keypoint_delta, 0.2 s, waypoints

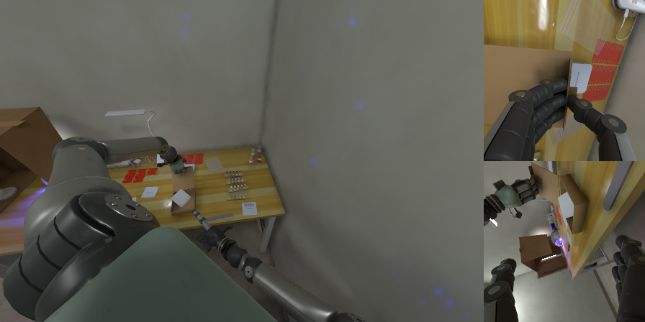R -193 712 328, -76 24 60, 9 96 -27, 126, tips 0 -75 145, 23 74 147, 0 74 147, -23 74 147. L -367 708 683, -9 89 45, -19 -46 87, 0, tips 0 11 145, 23 -5 146, 0 -5 146, -23 -5 146. Camera 1573, 0 69 72, 100 0 0

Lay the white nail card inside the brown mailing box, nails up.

R500500500500499500500500502t500500500i500500500m500500500r500500500 L499498505502493510501495510t500494498i500503499m500503499r500503499
